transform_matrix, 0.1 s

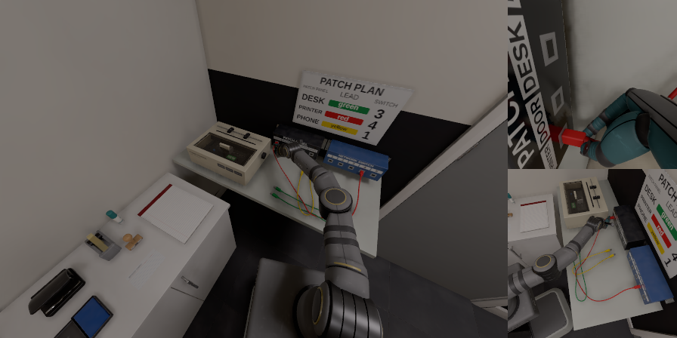R 756 213 75, 87 48 -7, -10 2 -100, 0, tips 7 33 103, 13 48 107, 5 37 53. Base. Camera 12 177 693, 65 14 -74, 21 -98 0
matrix: 0.479 -0.095 0.873 0.756 -0.875 0.020 0.483 0.213 -0.064 -0.995 -0.073 0.075; gripper: 0.000; thumb: 0.007 0.033 0.103; index: 0.013 0.048 0.107; middle: 0.005 0.037 0.053
base: 0.000 0.000 0.000

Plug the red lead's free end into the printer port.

matrix: 0.471 -0.085 0.878 0.754 -0.880 0.020 0.474 0.214 -0.058 -0.996 -0.065 0.076; thumb: 0.015 0.055 0.093; index: 0.018 0.020 0.093
base: 0.000 0.000 -0.001
